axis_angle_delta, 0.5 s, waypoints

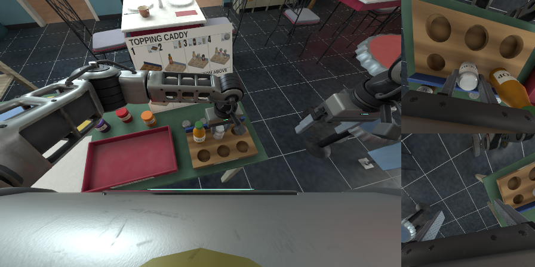R 300 -350 191, 0 0 -100, 0 100 0, 110. L 364 -73 74, 0 0 -100, -23 97 0, 41. Base. Head 0 62. Camera 104 0 530, 47 0 -88, 0 -100 0

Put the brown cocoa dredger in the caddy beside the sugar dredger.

right position: 0.5 0.5 0.0; gripper: 10.5
left position: 0.0 0.0 0.7; rotation: -0.78 -0.55 0.29 0.1; gripper: 5.7
base: 0.0 0.0 0.0
